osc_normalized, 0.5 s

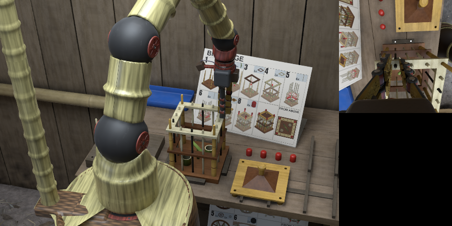R 574 -172 218, 0 0 -100, -100 7 0, 18. Base. Camera -889 -359 1261, 79 20 -58, 22 -97 -4

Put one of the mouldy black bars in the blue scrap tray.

[0.002, 0.002, 0.001, 0.001, 0.002, -0.002, 0.99, 0.000, 0.000, 0.000]
